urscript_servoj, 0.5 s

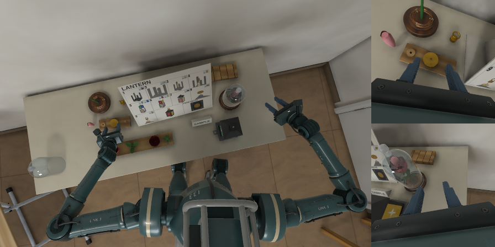R joints 78 81 -81 113 -90 38 -4, 512 -299 943, 63 43 -64, 57 -82 0, 42. L joints 73 107 -99 129 -144 41 69, 373 478 839, 64 19 -74, 31 -95 2, 56. Torso joints 322. Base. Camera 288 101 1922, 11 0 -99, 4 -100 0
servoj([1.3631, 1.4158, -1.4112, 1.9800, -1.5692, 0.6687, -0.0619]) # right
rq_move(157) # right
servoj([1.2754, 1.8656, -1.7348, 2.2432, -2.5208, 0.7099, 1.1959]) # left
rq_move(125) # left
set_torso([0.322])
set_base([0.000, 0.000, 0.0000])

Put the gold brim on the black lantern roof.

servoj([1.3634, 1.4162, -1.4104, 1.9793, -1.5673, 0.6698, -0.0652]) # right
servoj([1.2703, 1.8131, -1.7715, 2.1818, -2.5696, 0.6791, 1.2382]) # left
